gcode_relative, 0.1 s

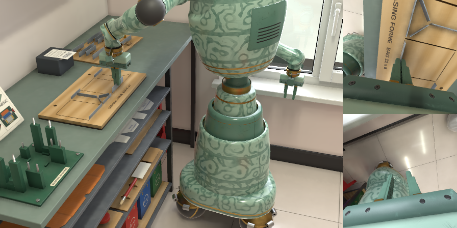R 3 -377 549, 1 1 -100, -87 -50 -1, 30. L 148 499 850, 2 -2 -100, 82 57 0, 1. Base. Camera -1242 1246 1652, 69 -50 -52, -59 -80 -2

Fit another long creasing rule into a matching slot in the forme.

T2 G91 G1 X0.0 Y-0.1 Z-2.8 A0.1 B0.2 C0.0 S0.0
